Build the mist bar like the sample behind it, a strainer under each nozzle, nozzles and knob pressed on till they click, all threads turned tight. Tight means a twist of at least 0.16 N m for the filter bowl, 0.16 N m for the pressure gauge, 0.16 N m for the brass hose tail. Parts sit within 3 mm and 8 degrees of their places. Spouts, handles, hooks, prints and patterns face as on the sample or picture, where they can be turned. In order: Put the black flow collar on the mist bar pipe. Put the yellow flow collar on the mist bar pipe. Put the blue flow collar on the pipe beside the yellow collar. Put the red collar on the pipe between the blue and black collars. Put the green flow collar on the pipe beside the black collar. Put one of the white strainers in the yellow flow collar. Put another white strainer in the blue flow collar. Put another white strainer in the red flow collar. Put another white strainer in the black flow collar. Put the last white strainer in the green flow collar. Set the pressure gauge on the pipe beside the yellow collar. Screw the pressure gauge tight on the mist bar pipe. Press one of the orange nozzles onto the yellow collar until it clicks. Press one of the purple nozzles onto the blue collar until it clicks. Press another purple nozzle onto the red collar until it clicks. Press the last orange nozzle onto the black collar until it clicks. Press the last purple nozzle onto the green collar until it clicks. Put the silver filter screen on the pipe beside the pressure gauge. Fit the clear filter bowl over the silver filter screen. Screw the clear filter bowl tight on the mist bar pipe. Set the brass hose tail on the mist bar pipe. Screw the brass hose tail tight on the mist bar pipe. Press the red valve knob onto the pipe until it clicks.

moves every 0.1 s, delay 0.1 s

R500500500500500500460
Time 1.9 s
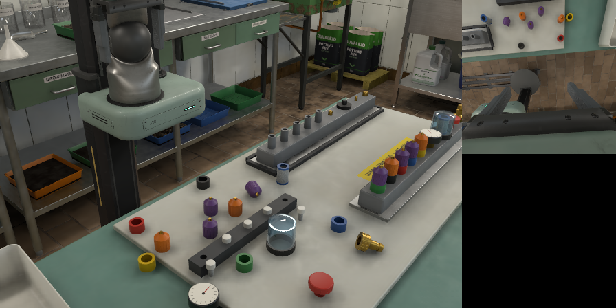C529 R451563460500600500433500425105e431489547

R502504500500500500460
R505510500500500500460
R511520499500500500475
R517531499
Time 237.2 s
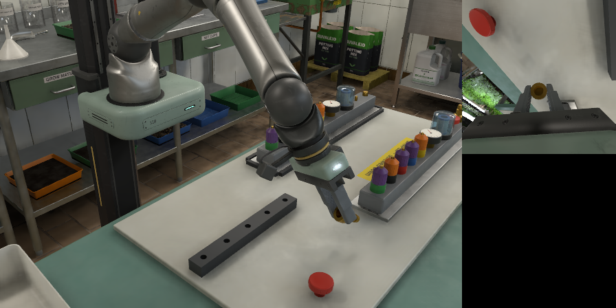C529 R546623417544589485453537580029e483536501

R493498506491485507500
R493499506491485506500
R494498507492485506500
R494498507492485507500
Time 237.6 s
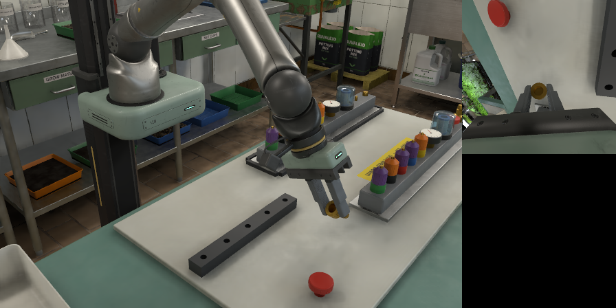C529 R543623419540590482435541564029e482531503

R494498506492485507500
R493498506492485507500
R493498506492485508500
R494498507492485508500
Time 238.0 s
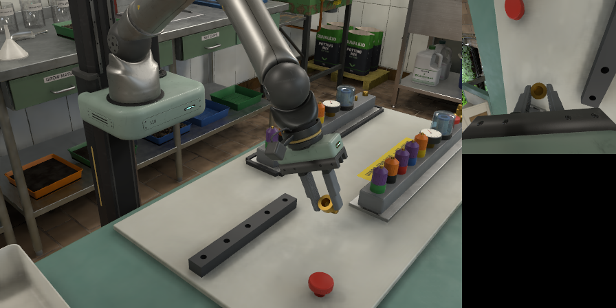C529 R540622422533592479416539538029e482528507

R494498507493485508500
R493498506493485508500
R493499506494485508500
R493499506494484508500
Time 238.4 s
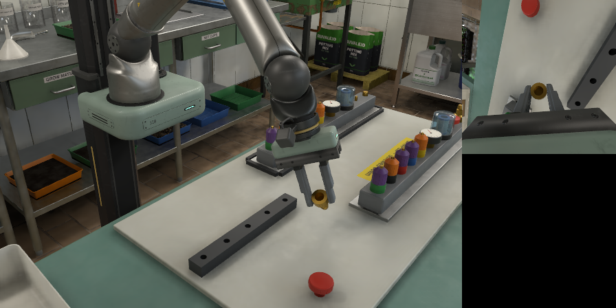C529 R537621425528593476406532513029e482525510

R493498506494484508500
R493498507494485508500
R494498507494485508500
R494498506494485508500
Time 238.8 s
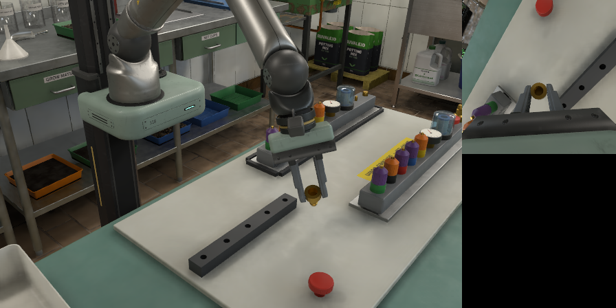C529 R534620428523593473403520487029e481521513

R493498506495485509500
R493499506495484509500
R493498506495484509500
R493498506496485509500
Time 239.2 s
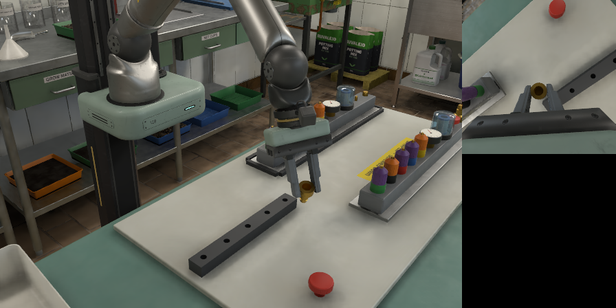C529 R531620430518594470406507466029e480519515

R494498506496485509500
R494499507496484509500
R493498507496484510500
R493498507496485510500
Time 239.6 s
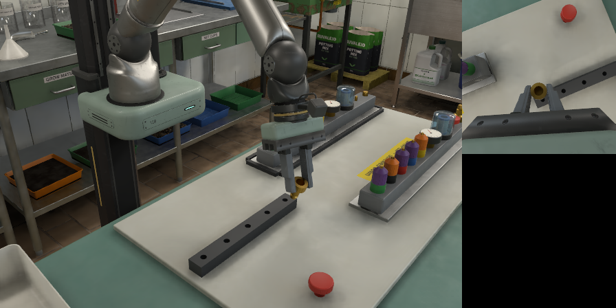C529 R528619434512594467419489442029e480517518

R494498506497485510500
R493499506498485510500
R493499506498485510500
R494498507497484509500
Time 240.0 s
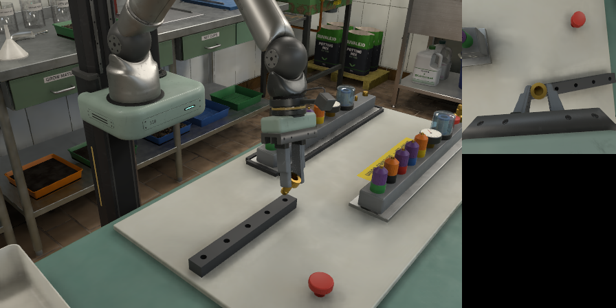C529 R525619436506594465435477427029e480515521

R494499507498484510500
R493500506498485510500
R493499506498485510500
R493498507498485511500
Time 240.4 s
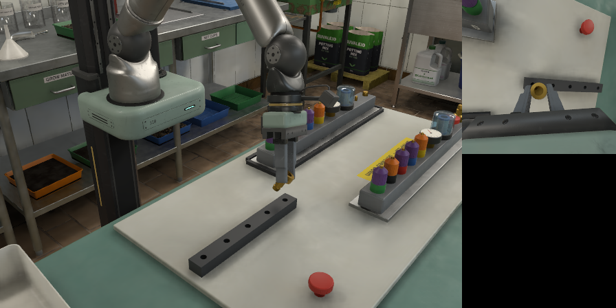C529 R522618439501593462459466416029e479513523

R494499506499485511500e502498508
R494501506500485510500e502499506
R493500507500485511500e500498505
R493500507499485511500e500497505
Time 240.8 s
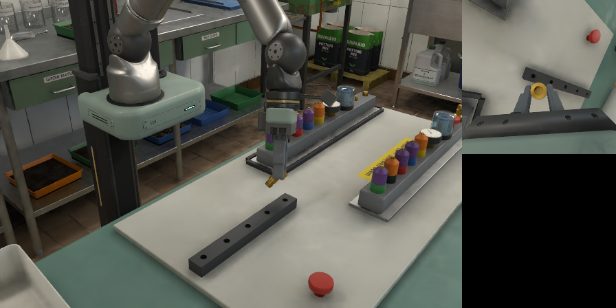C529 R519618442495592460486460409029e480512526

R493501506500485511500e500498505
R493501506500485511500
R494500506500485511500
R494500507501486511500
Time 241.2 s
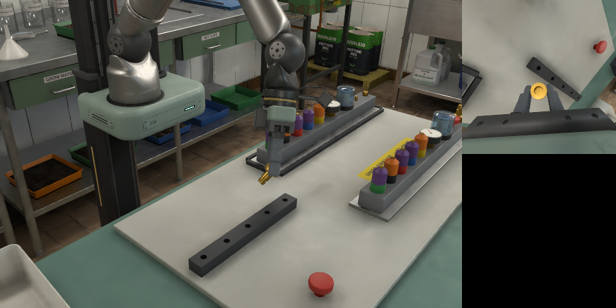C529 R516618444489590458514459410029e480511528

R493502506501486511500
R493503506501485511500
R494503507502485511500
R494503506502486512500
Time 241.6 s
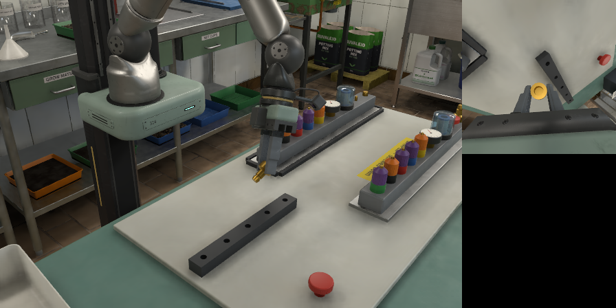C529 R513619447483588456544467417029e480511529

R494504506502486512500
R495504506502487511500
R496502503501492506500
hold
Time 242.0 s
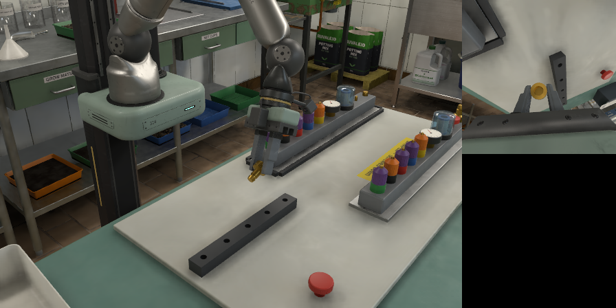C529 R511621450478586454563476426029e480511530

hold
R500500500500500500500
R500501500500499501500
R498503502501494505500
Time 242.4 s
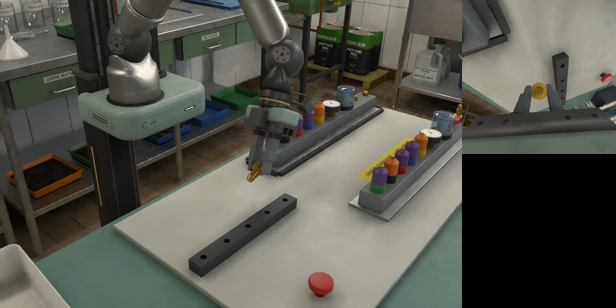C529 R510621450478586454563477426029e480511530

R496505504503488510500
R495507505503486512500
R496510505503487512500
R497516504503488511500
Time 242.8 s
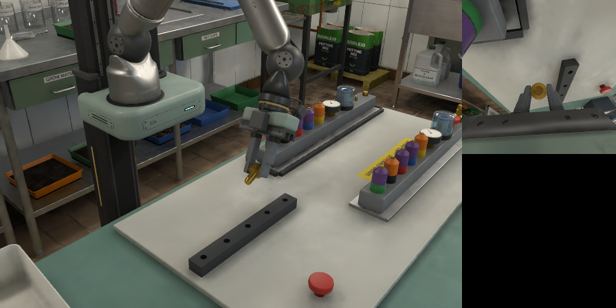C529 R509624451473584453579491439029e482513529

R497520503503489509500
R498519502502493505500
R499515501
R500508499
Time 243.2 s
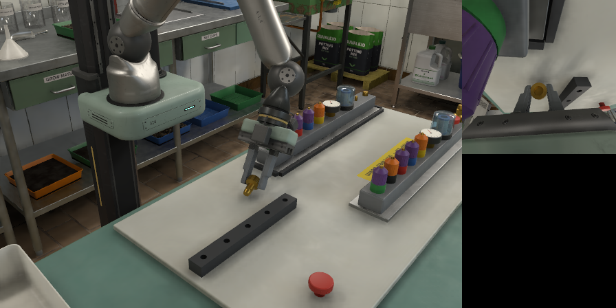C529 R508632452471583452586500448029e486517528

R500503499
R500500500
hold
R500500500500500500517
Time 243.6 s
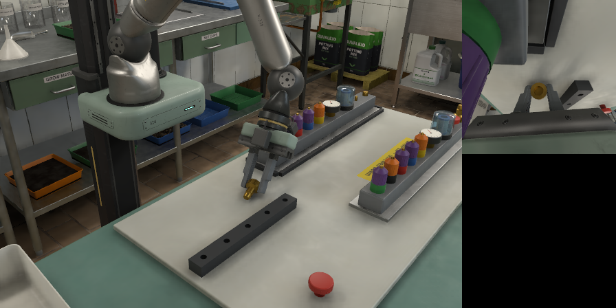C529 R508633452471583452585500448031e487517528

hold
hold
hold
R500499500
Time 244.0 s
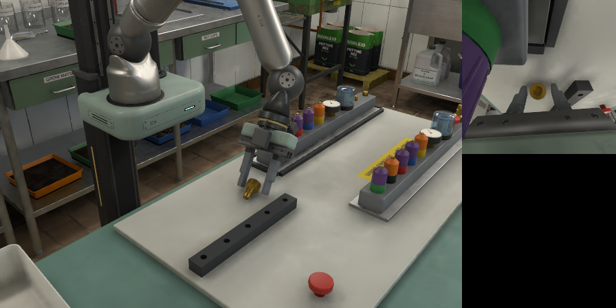C529 R508633452471583452586500448046e487517528

R500494500
R500487500
R499481500
R500479500501500500500
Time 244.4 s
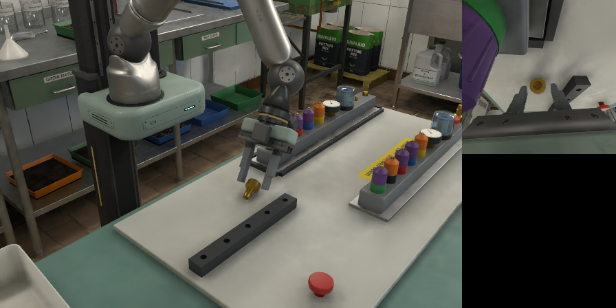C529 R507626452471583452586500448046e484514529

R500485500504500498500
R501494500508500495500
R500499500510500494500
R500499500510500493500
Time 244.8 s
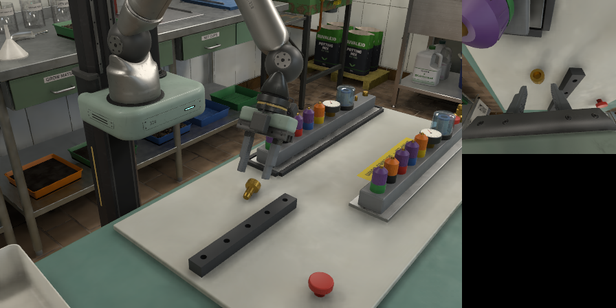C529 R508624452477590462586500448046e477511525

R500499500512500492500
R500498500515500491500
R500498500516500490500
R500498500516500489500
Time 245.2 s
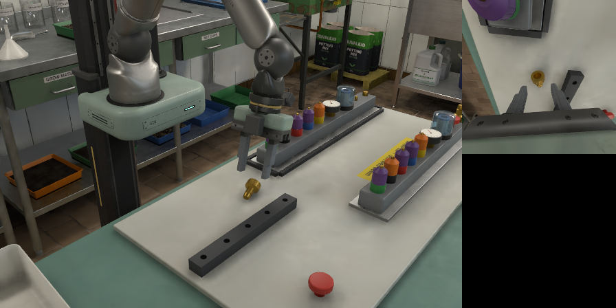C529 R508623452488597480586500448046e467509516

R500498500516500489500
R500498500516500490500
R500498500516500490500
R500499501516500490500
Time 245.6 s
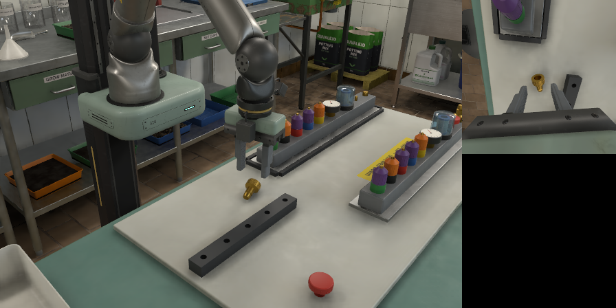C529 R508622452503600505586500448046e457512506

R500499500516500490500
R501498500517500490500
R500498500516500490500
R500499501516500489500
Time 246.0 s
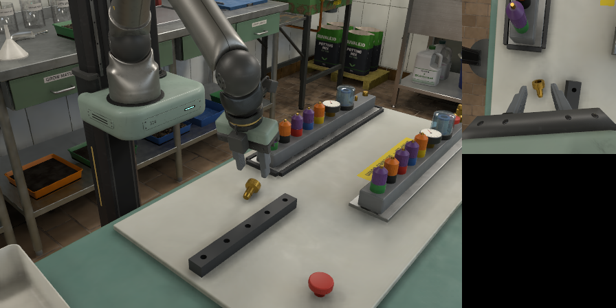C529 R508621452519593532586500449046e450518495

R500499501516500489500
R500499500516500490500
R501498501514500491500
R501498502511500493500
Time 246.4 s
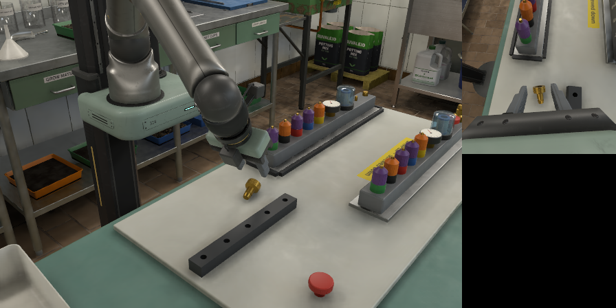C529 R508620453532579552586500449046e444527486

R502503503507501496500
R502508504
hold
hold
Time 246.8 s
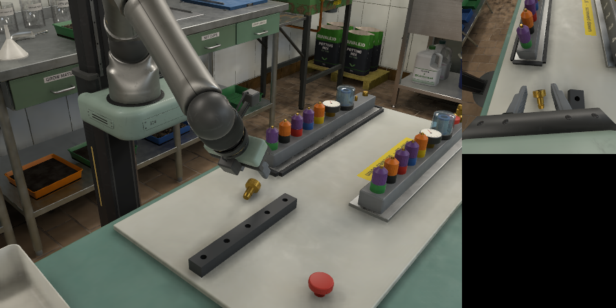C529 R509622454534576555585500448046e443530483

R500501500
hold
hold
hold
R499506500500497500500
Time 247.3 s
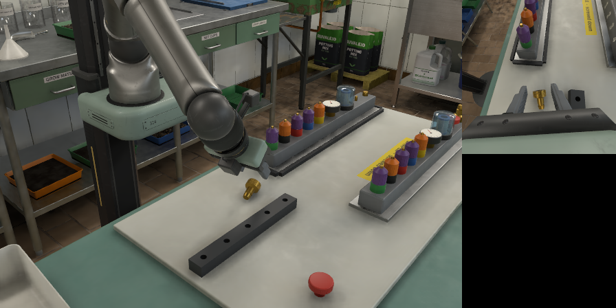C529 R509622454534576555585500448046e443530483

R498512500500495500500
R499518500500496500500e507510495
R499520500500497500500
R500517500
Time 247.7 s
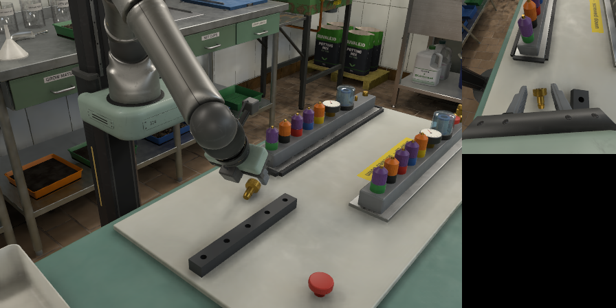C529 R508628454531576557588500453046e445535481

R500512499
R500506500
hold
hold
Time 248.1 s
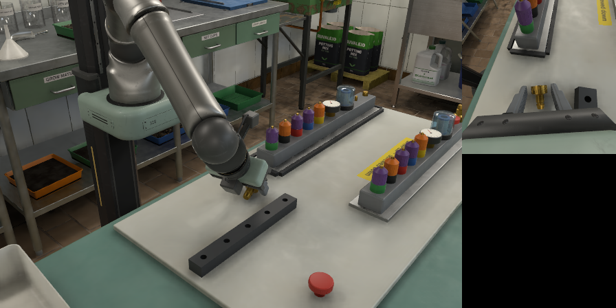C529 R508633454530576557589500454046e446537480

hold
R500500500500500500460
R500500500500500500460
R500500500500500500460
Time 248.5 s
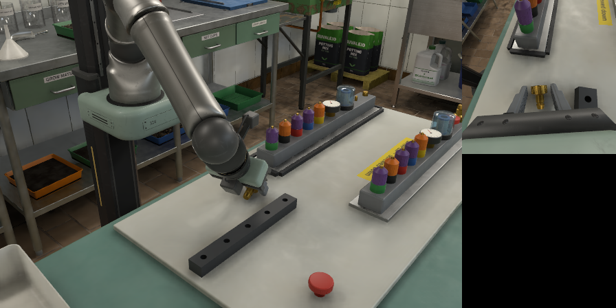C529 R508633454530576557589500454028e446536480

R500500500500500500490
R500500500500500500490
R500500500500500500490
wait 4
R500492500
R500482500499500500500
R502468503497500500500
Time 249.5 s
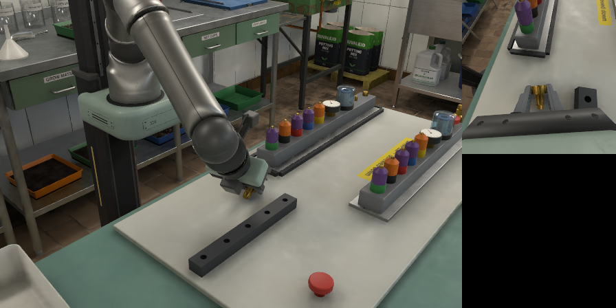C529 R508630454530577557589500454028e445534481

R506458508495500500500
R512456515490499500500
R518460522485499500500
R523468529482498500500
